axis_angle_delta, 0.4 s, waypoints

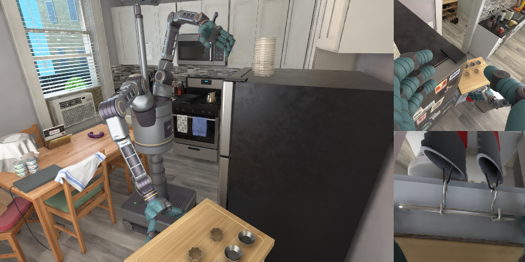R 562 -731 770, 64 -27 -72, 30 95 -8, 202, tips 0 -149 209, 37 147 215, 0 147 215, -37 149 214. L 634 -182 1743, 56 -69 -46, -71 -68 16, 107, tips 0 69 232, 37 -67 234, 0 -67 235, -37 -66 235. Camera 1008 -1462 1769, -34 85 -39, 93 37 -1

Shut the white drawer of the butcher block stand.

right position: 1.0 -0.2 0.1; rotation: 0.19 0.16 0.97 1.1; thumb: 0.0 0.5 0.4; index: 0.0 0.1 -0.1; middle: 0.0 0.1 -0.1; ring: 0.0 -0.4 0.2
left position: 0.2 0.0 -0.1; rotation: 0.53 0.83 0.16 0.1; gripper: 10.8; thumb: 0.0 0.0 0.0; index: 0.0 0.0 0.0; middle: 0.0 0.0 0.0; ring: 0.0 0.0 0.0
